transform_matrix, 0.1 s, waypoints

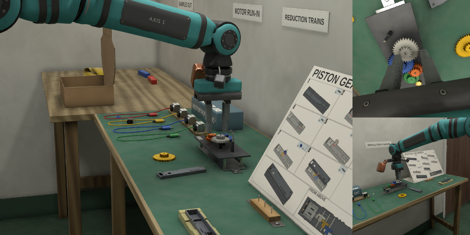R 341 -656 91, 0 0 -100, -7 100 0, 30. Base. Camera -932 -384 439, 96 -13 -24, -13 -99 0
matrix: -0.998 -0.070 0.002 0.341 -0.070 0.998 -0.003 -0.656 -0.002 -0.003 -1.000 0.091; gripper: 0.030
base: 0.000 0.000 0.000

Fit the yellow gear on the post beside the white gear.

matrix: -0.998 -0.070 0.004 0.354 -0.070 0.998 -0.005 -0.606 -0.004 -0.005 -1.000 0.106; gripper: 0.040
base: 0.001 0.000 0.001
